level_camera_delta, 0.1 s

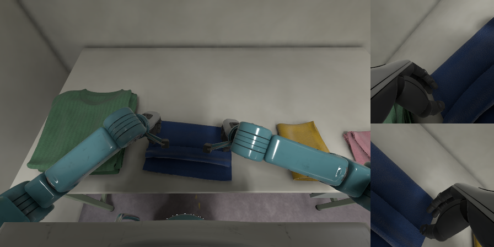R 133 520 258, -1 100 -5, 13 5 99, 27, tips 15 26 124, 21 68 125, 4 68 125. L -104 520 286, -1 100 -6, -13 -6 -99, 27, tips 15 -26 124, 21 -68 125, 4 -68 125. Base. Head 0 57. Camera 1376, 0 84 54, 100 0 0

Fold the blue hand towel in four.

R500505508500500500495t500501500i500499500m500499500 L502505502500500500493t500497500i500504500m500503500 B500500500
